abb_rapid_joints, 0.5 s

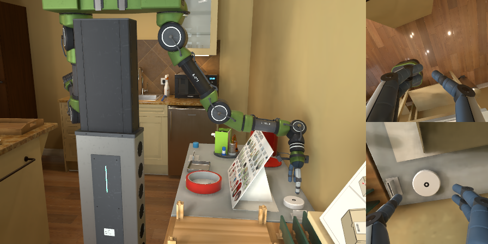R joints 87 27 56 -40 -87 -83, 38 -766 93, -1 -2 -100, 100 -1 -1, 100, tips 0 -59 145, 12 58 146, -12 58 147. L joints 36 8 113 32 -95 135, 474 431 261, 0 1 -100, 94 -34 -1, 18, tips 0 18 146, 12 -16 146, -12 -17 146. Torso joints 786. Base. Camera -1253 -494 656, 96 16 -23, 17 -99 1
T_ROB_R: MoveAbsJ [87.0,27.4,56.3,-40.4,-86.6,-82.6], vmax, fine, tool0;
T_ROB_R: g_MoveTo 99.7;
T_ROB_R: Set_thumb [0.0,-58.9,145.4];
T_ROB_R: Set_index [11.5,57.9,146.4];
T_ROB_R: Set_middle [-11.5,57.9,146.7];
T_ROB_L: MoveAbsJ [35.6,7.8,113.0,31.7,-94.5,134.6], vmax, fine, tool0;
T_ROB_L: g_MoveTo 17.7;
T_ROB_L: Set_thumb [0.0,18.1,145.6];
T_ROB_L: Set_index [11.5,-16.4,146.3];
T_ROB_L: Set_middle [-11.5,-16.9,146.5];
Set_torso [785.8];
Set_base [0.0,0.0,0.0];

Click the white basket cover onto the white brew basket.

T_ROB_R: MoveAbsJ [87.2,30.4,45.8,-40.3,-81.8,-78.4], vmax, fine, tool0;
T_ROB_R: g_MoveTo 100.0;
T_ROB_R: Set_thumb [0.0,-59.2,145.4];
T_ROB_R: Set_index [11.5,58.3,146.3];
T_ROB_R: Set_middle [-11.5,58.2,146.6];
T_ROB_L: g_MoveTo 18.0;
T_ROB_L: Set_thumb [0.0,18.3,145.5];
T_ROB_L: Set_index [11.5,-16.4,146.2];
T_ROB_L: Set_middle [-11.5,-17.3,146.4];
Set_base [-0.2,-0.2,0.0];
